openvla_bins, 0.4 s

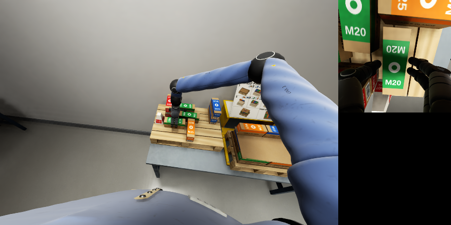R 49 70 1010, 0 64 77, -13 76 -63, 69, tips 0 -47 177, 15 45 178, -15 45 178. Base. Camera 996, 0 -64 -77

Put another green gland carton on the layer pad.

128 128 128 128 128 128 89 128 133 128 128 123 128 128 123 128 128 128 128
